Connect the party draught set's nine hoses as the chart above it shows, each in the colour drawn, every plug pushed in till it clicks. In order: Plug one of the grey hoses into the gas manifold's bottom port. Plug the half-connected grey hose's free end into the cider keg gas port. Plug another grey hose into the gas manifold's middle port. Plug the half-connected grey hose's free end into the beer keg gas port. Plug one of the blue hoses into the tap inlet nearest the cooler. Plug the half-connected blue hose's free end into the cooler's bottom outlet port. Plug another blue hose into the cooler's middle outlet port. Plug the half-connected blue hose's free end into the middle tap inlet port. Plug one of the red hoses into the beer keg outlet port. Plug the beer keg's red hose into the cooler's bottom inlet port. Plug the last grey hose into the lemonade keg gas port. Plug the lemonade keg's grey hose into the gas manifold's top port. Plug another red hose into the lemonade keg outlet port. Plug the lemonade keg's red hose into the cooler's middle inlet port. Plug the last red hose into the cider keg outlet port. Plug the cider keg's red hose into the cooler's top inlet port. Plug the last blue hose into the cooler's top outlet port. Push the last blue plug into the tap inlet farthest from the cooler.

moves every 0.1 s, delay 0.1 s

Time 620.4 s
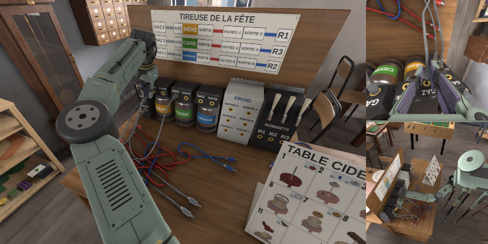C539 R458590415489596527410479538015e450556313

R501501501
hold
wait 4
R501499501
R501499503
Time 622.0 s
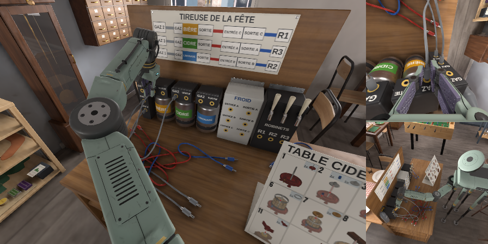C539 R460590418489596526410479538015e455556316

R502500506
R504500509
R505500512
R506500514
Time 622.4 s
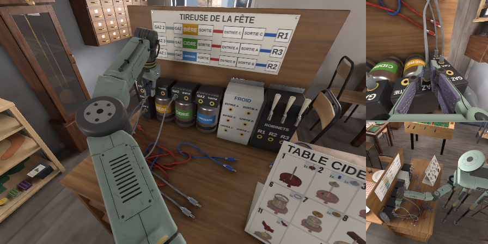C539 R460590420489596524410480538015e458556319

R506500513
R504500508502500500500
R502500504
R500500499
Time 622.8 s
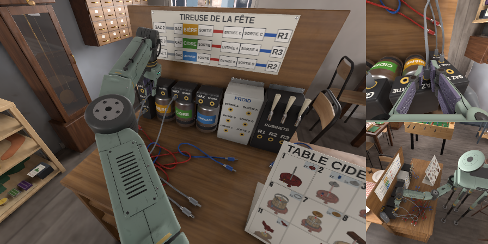C539 R461590421488596524410480538015e459556320

R500500499
R500499499
hold
hold
R500499499500500500515
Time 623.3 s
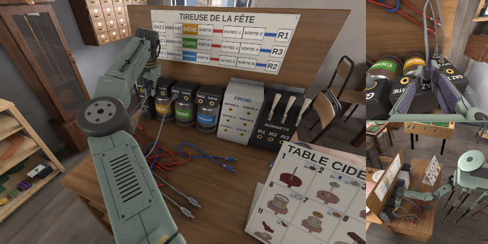C539 R460590420489596526410479538015e457556318

hold
hold
hold
hold
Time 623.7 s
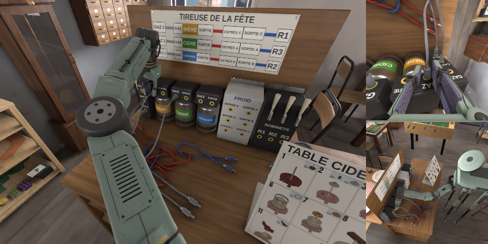C539 R461590420488596526410479538030e457556318

hold
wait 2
R501488493500501500500
R504477484500503499500e490486488
R517473472500511498500e480485479
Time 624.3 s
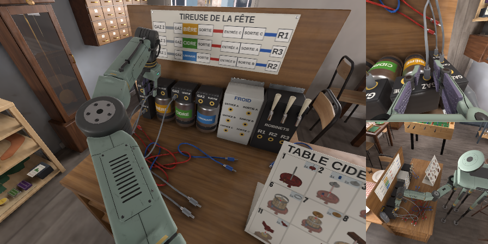C539 R461589419489596526410479538030e456556317

R531479463499520498500e474490475
R542491459498527497500e474499477
R547500458497530497500e478505482
R550508458496532497500e481511485
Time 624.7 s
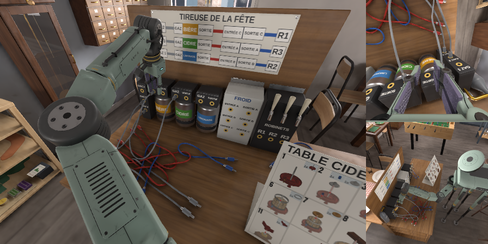C539 R471580406497596528421481559030e447551308

R550512459496532497500e486514492
R550517460496532497500e490517497
R549520461495531497500e494518501
R551523461495532497500e498518505
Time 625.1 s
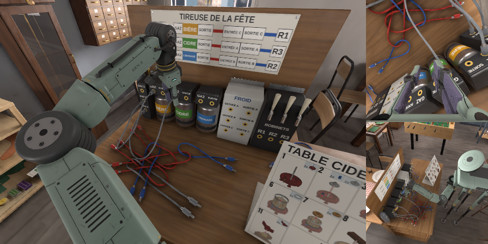C539 R494585387513597520459486590030e439558303

R549524462495531498500
R549527463496530499500
R549530464496529499500e508522515
R549533464496529499500e511520516
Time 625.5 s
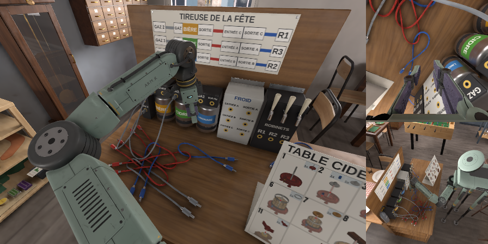C539 R514596371520598508500492600030e441566308

R547535466496528500500e515518518
R546538466496527500500e518521520
R544539468496526501500e519522520
R537539472497522501500e519522518
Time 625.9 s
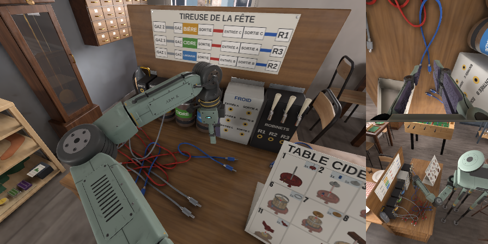C539 R533611357520598495539497592030e448574315

R529535478498517501500e516519514
R518528486499511500500e510513508
R508521494
R501512499
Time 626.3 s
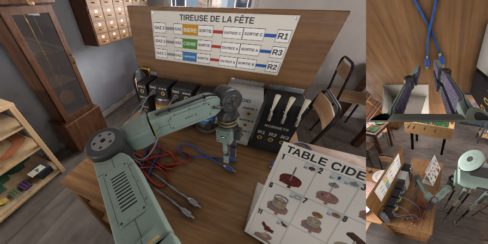C539 R543624349516598488558500582030e452581319

hold
R500500500
hold
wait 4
R500508501
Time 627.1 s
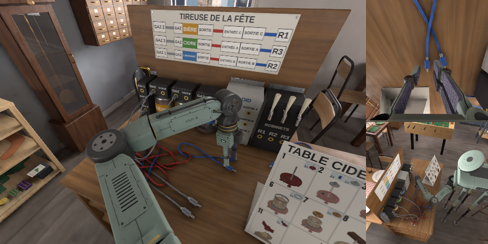C539 R544626349517598488557500582030e452581319

R500516501
R500521501
R499521500
R499516500
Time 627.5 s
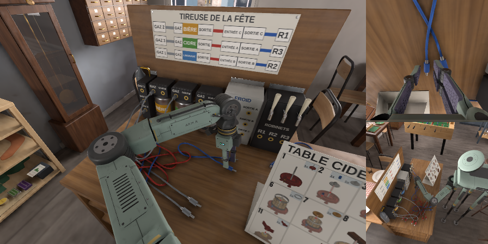C539 R544632349517598488557500582030e452586319

R500510500
R500505500
hold
hold
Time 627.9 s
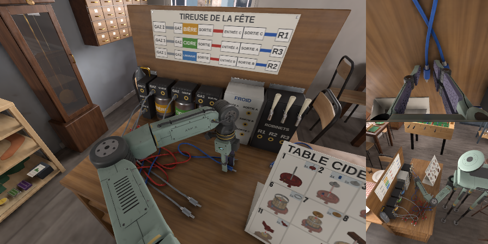C539 R543636349517598489557500582030e452587318

R500501500499500500470
hold
hold
hold
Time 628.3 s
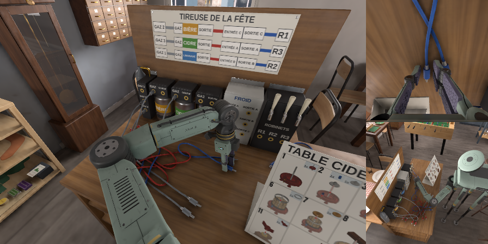C539 R544636349517598488558500582022e452587319

hold
hold
hold
hold
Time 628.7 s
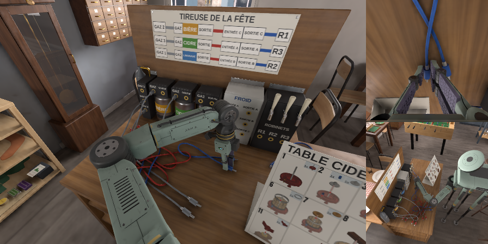C539 R543636349517598488557500582015e452587319

R500497500e501494501
R500491500
R499480501500499499500
R499470501499497499500
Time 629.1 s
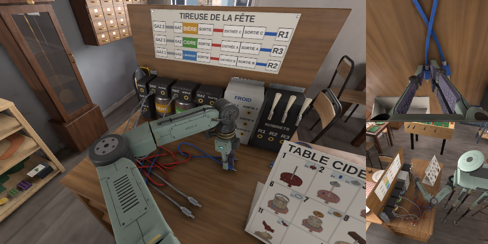C539 R543633349517598488557500582015e452584319

R497466501498495497500
R496466501497492495500e493489495
R494466502495489492500
R494466502495487491500
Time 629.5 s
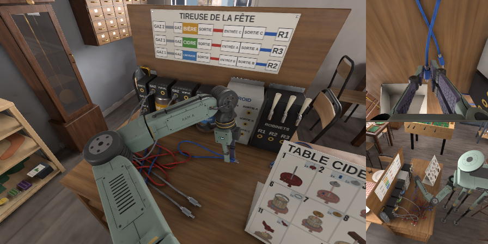C539 R542620350523596487550500587015e449581316

R493466502495486490500
R492460503495485489500
R491449503496484487500
R491440503496483487500e483484483
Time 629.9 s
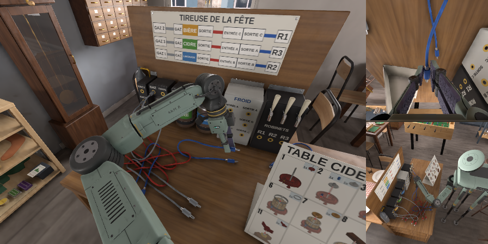C539 R539605351540591487531500595015e443582312

R489433503497480485500e480482479
R488434503498478483500e480487477
R487434504499476480500e478495474
R487436504501475479500e478495471
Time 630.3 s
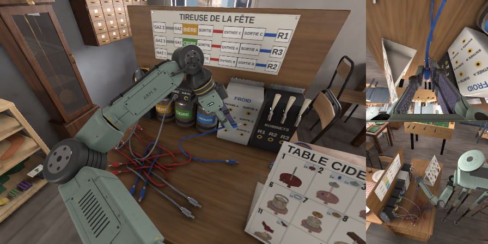C539 R534577352561579499502499600015e435575302

R486435504503473479500e478496469
R486437504505474480500e481495470
R486435505506475481500e483489470
R486434506507476482500e486483471
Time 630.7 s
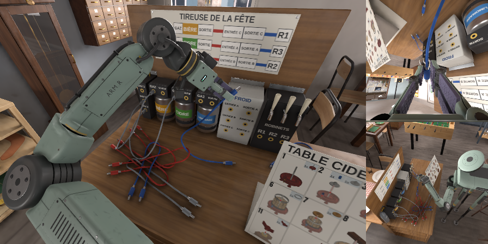C539 R529550354576558529465500594015e427571290

R486433506508478484500e491477475
R486434507509481486500e495472477
R487433506509483489500e498468479
R489438504508485491500e502468483
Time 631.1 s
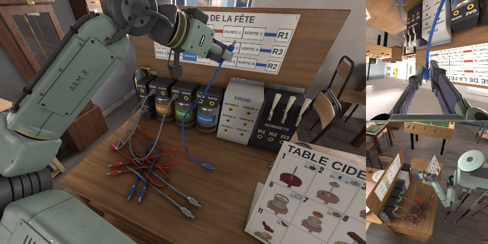C539 R523523356574537556439500579015e424559280

R489451497508486492500e500475480
R488465491507487493500e495484473
R487481485507489494500e492494470
R486490482506491496500e491500469
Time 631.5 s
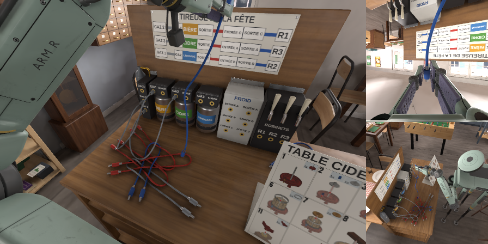C539 R518504354565523573425500566015e423552270

R487493483504493497500
R490493486501495499500
R498495492498497501500
R506500495495500504500
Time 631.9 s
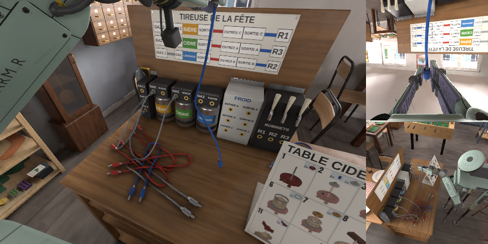C539 R514502348559517579420500559015e421552263

R510514493492502506500
R510529489491503507500e500498497
R510544484491503507500e497505492
R509554481490503508500e495509490
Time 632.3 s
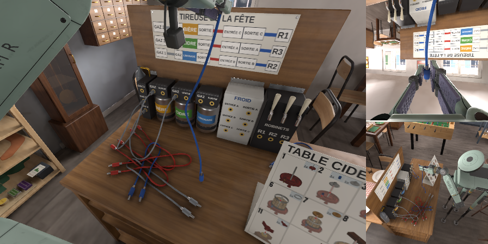C539 R517509344558530576421500561015e422549262

R509557482488503509500e496508494
R511556486486503510500e500501500
R518556494484504513500e506489512
R524556501482505515500e513479523
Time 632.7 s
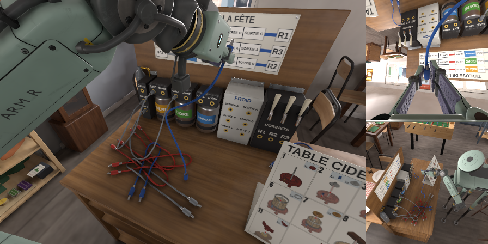C539 R522532337556550567423500564015e422550262

R525550505484505515500e517475527
R523543505486504513500e517484534
R519535504489504510500e515498542
R518534504490504509500e516507547
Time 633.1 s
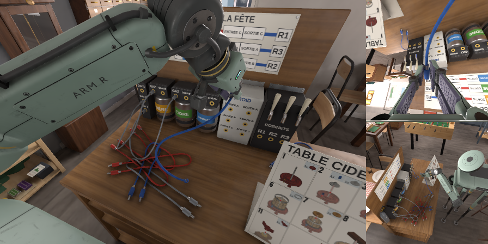C539 R531552339547573550428500569015e428544276

R521540507490503509500e519507547
R526550510489501510500e524507549
R534562514484499508500
R539569518480496504500
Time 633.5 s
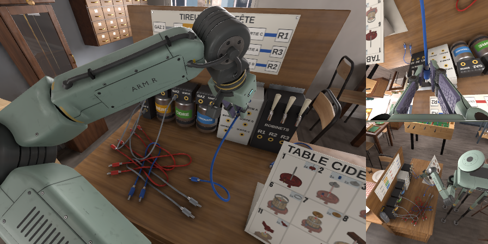C539 R541570342539585536430502571015e438547296

R541566520477492498500e534513546
R538558519477489493500e528523539
R536551519479487488500e520533532
R534547518481487485500e513540525
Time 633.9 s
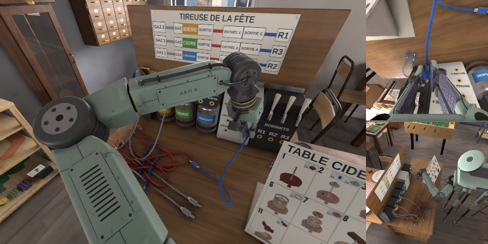C539 R557596350539591511423526558015e451556313

R532543518484488484500e508545519
R530541518486488484500e508548516
R528534521489491487500e511540514
R524525523493494491500
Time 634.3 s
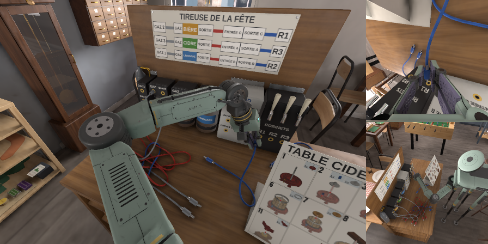C539 R570614357556583498423553536015e455574321

R518514521
R511506516500498498500
R504501509
hold
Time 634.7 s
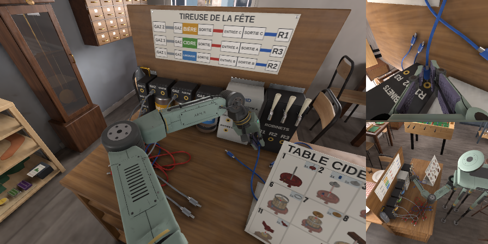C539 R577620364561579496425558532015e460578324

hold
hold
hold
hold
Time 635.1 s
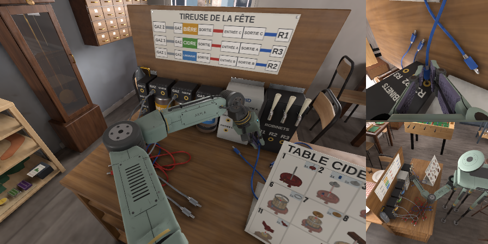C539 R577620365561579497425559531015e460578324

hold
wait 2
R501500502
R502500504500499500500
R503500505
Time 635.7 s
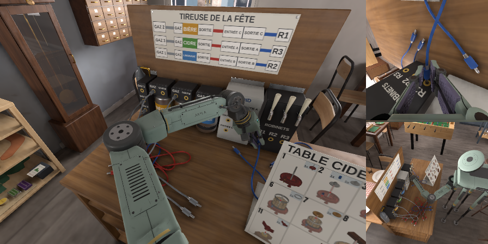C539 R578620366561579497425559531015e461578324

R503500506
R503500506
R503500506
R503500505
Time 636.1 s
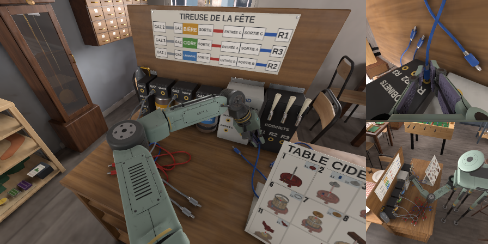C539 R578620368561579497425559531015e463578325

hold
hold
hold
R502500505
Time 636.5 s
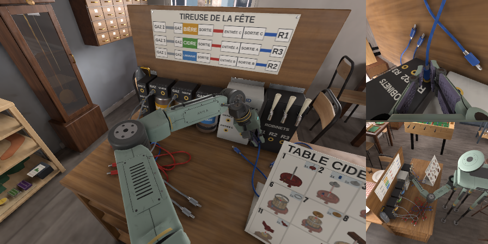C539 R579620369561579498425559531015e463579326

R504500509
R505500512
R506500514e508499504
R506500513e506498503
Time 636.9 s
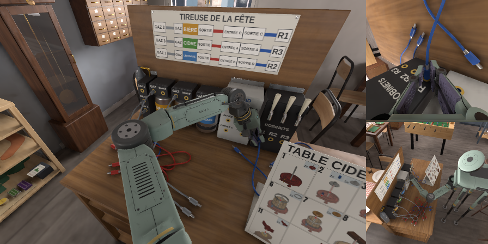C539 R580620371561580496425559530015e465579327

R504499509e504499502
R501499503e502498501
R499499498e498497499
R499499497
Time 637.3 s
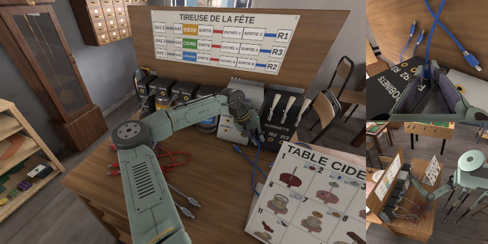C539 R580620371561579497425559531015e465579326

hold
hold
R499499498500500500515
hold
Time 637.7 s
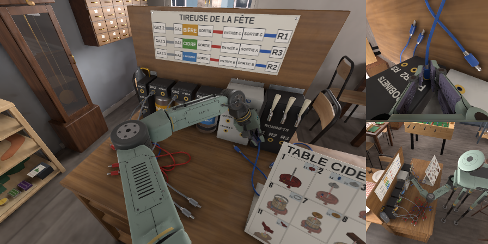C539 R580621370561579498425559531015e464579326

hold
hold
hold
hold
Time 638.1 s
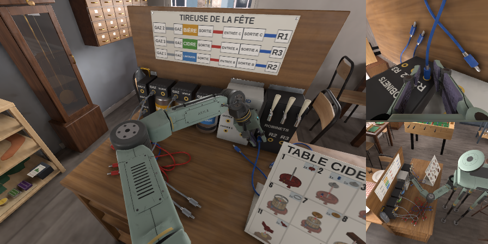C539 R579620370561579498425559531030e464579326

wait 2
R491491497
R482482494500498501500
R476482494502488507500
R478489495503478513500e489450486
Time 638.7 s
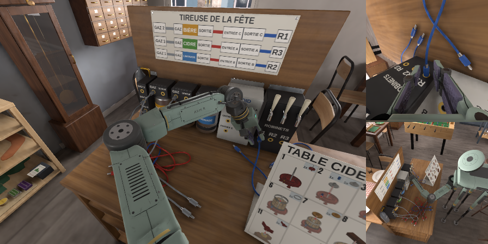C539 R573615368558581503421556526030e459574323

R483499498503472517500e504439489
R487507500501469519500e520451498
R489511503499467520500e533471509
R489512504497466521500e539486515
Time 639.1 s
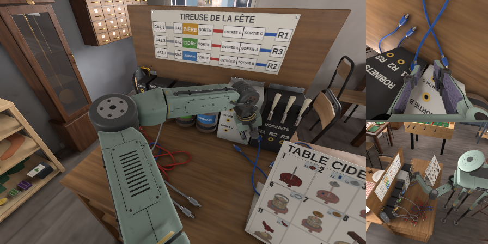C539 R567616368530593524406533490030e465554322

R490514505496468519500e539500518
R493516504495473516500e535508517
R495519502496483510500e523510512
R498518501e510509506
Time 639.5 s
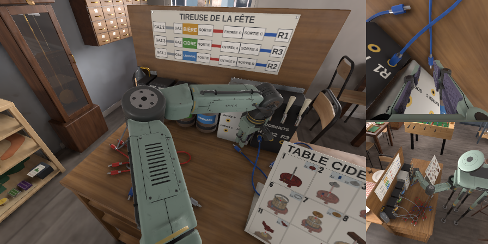C539 R564622370500597524412511454030e478555328

R499511500
R500504500500500500500
hold
hold
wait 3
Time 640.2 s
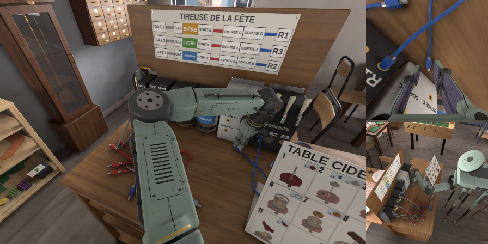C539 R564625370499597524412511453030e478557328

R500508500
R500516500
R500522500
R500521500
R500516500
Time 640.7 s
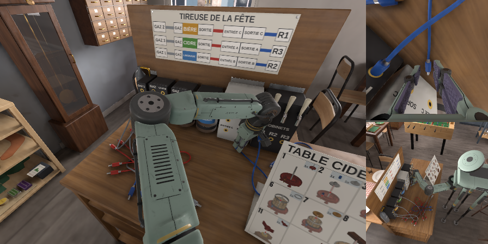C539 R564630370499597523412510453030e478560329

R500510500
R500504501
hold
hold
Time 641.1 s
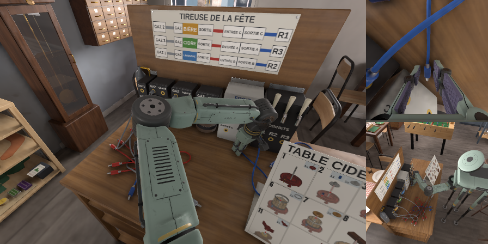C539 R564635370499597523412510453030e479562330

R500502500500500500470
hold
hold
R501502501501500500500
R501501501
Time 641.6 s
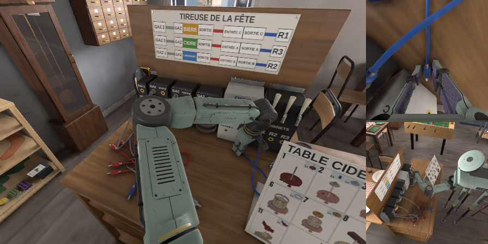C539 R564635370499597523412510453016e479562330

hold
hold
hold
hold
